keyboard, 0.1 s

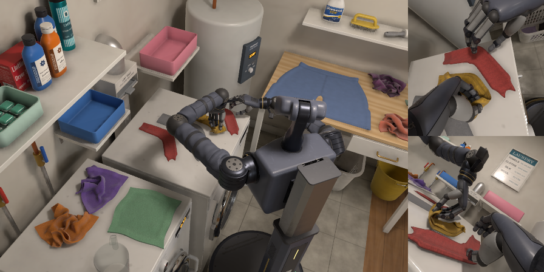R 241 1315 1507, -72 70 4, -69 -72 4, 41, tips 15 19 124, 21 76 125, 4 75 125, -13 76 122, -28 77 109. L 159 1331 1387, 7 90 -42, 14 -43 -89, 3, tips 16 -39 123, 21 -58 125, 4 -57 124, -12 -53 122, -27 -55 109. Base. Camera 2224, 4 71 70, 100 -6 0

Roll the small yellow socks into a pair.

R> x1 L> a1 w1 k3 l1 x3
